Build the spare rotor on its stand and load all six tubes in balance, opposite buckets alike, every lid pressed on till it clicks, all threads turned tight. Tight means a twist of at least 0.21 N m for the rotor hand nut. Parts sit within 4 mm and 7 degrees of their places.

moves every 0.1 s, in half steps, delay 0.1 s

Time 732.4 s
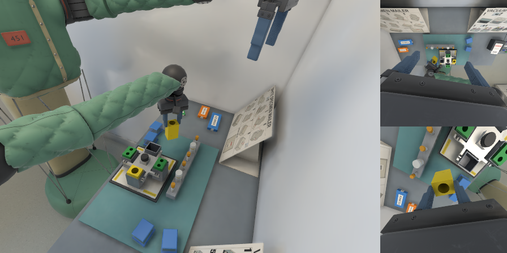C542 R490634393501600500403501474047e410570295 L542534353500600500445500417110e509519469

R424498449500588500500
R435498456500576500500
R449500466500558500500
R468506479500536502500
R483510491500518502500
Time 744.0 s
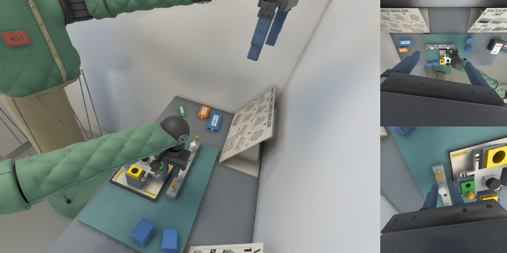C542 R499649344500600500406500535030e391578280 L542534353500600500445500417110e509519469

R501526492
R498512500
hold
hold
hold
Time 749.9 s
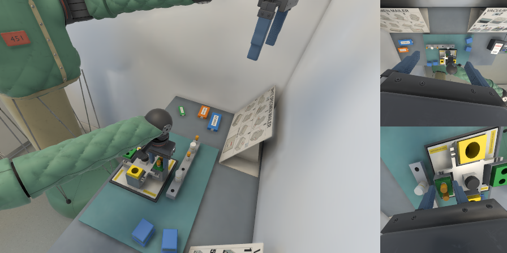C542 R485652358500600499406500535043e388581278 L542534353500600500445500417110e509519469

R529458494
R553470490
R571486488
R573498488
R563506487
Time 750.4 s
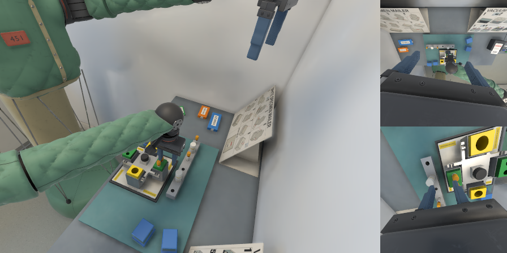C542 R498645356500600499406500535043e396577284 L542534353500600500445500417110e509519469

R541524491502500498500
R520542496
R504546498
R498534498
R498518500
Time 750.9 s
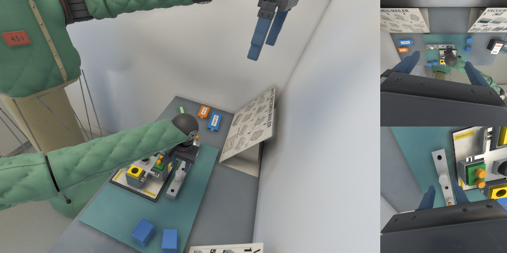C542 R506654354500600500406500535043e399581287 L542534353500600500444500417110e509519469

hold
hold
R496496500
hold
hold
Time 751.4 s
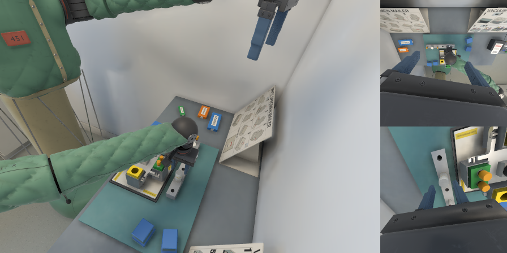C542 R506655354500600500406500535043e399582287 L542534353500600500445500417110e509519469

hold
R496496500
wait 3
R498514500
R498530500
R496540500
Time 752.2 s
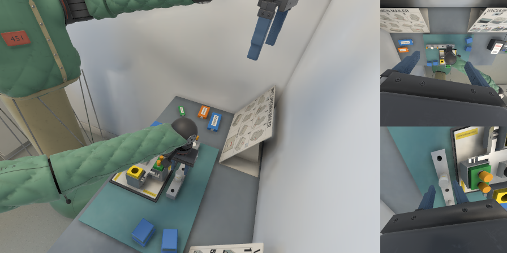C542 R506657354500600500406500535043e399582287 L542534353500600500445500417110e509519469

R498534500
R498522500
R498506500
hold
hold
R498496500500500500480
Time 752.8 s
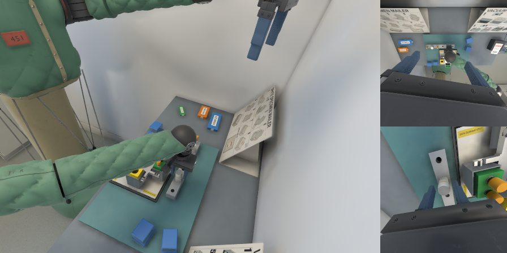C542 R506664354500600500406500535043e399586289 L542534353500600500444500417110e509519469

hold
hold
hold
R496490500
R496476500
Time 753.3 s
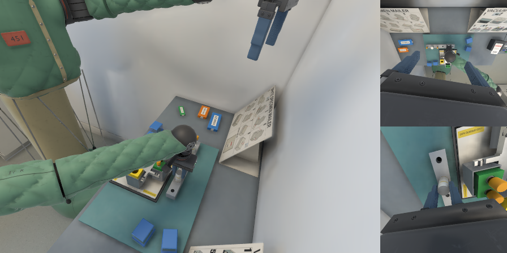C542 R506664354500600500406500535026e399586289 L542534353500600500445500417110e509519469

R498450500
R498422500
R496400502
R494384503
R483390513
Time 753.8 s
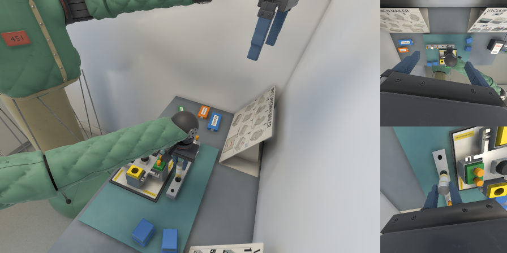C542 R505644354500600500406500535026e399576286 L542534353500600500445500417110e509519469

R468402527
R446432550
R426462570e500488498
R413484583
R409494585
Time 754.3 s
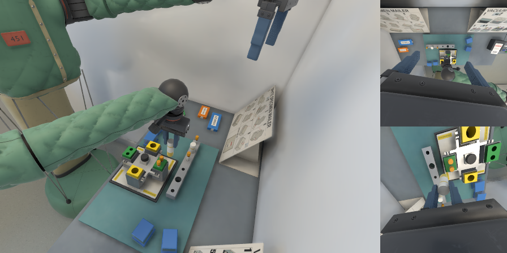C542 R493629366501600500406501535026e398569283 L542534353500600500445500417110e509519469

R415504579
R430518566
R452528544
R472532524
R487526509
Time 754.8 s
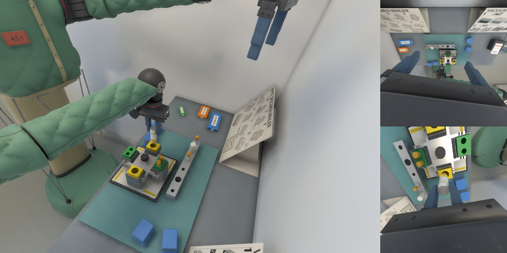C542 R476634382500600500406500535026e397574284 L542534353500600500445500417110e509519469

hold
hold
hold
R496496502
hold
hold
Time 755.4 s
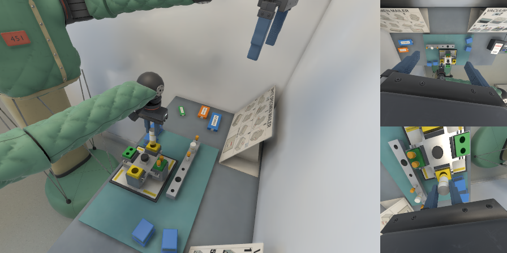C542 R476636383500600500406500535026e397575284 L542534353500600500445500417110e509519469

R498498500
R498498502
hold
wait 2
R498502498
R499508494
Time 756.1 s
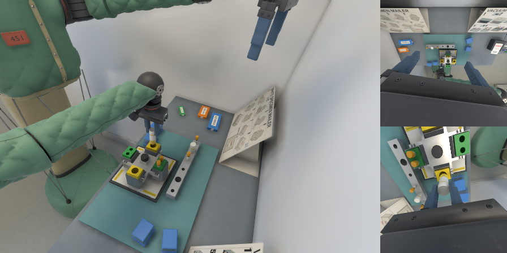C542 R476636383500600500406500535026e398575284 L542534353500600500445500417110e509519469

R498510496
R498510498
R498514500
R496520500
R496532500
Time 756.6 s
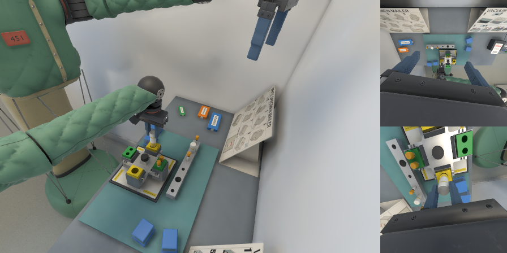C542 R476640382500600500406500535026e397577284 L542534353500600500445500417110e509519469

R496542500
R498546500
R498542500
R498534500
R496524500
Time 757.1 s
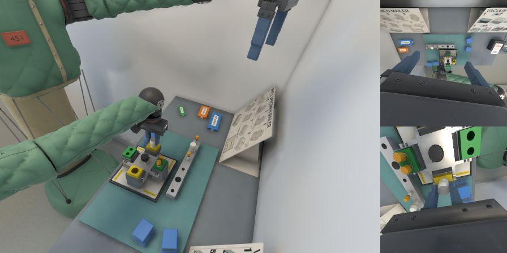C542 R476652382500600500406500535026e396583285 L542534353500600500445500417110e509519469

R498510500
hold
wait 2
R496498502500500500513
hold
hold
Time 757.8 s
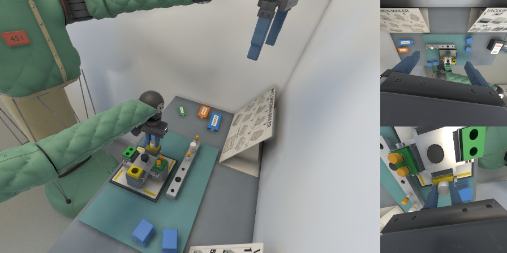C542 R476653382500600500406500535026e396584286 L542534353500600500445500417110e509519469

R498498500
hold
hold
R496490500
R496478500
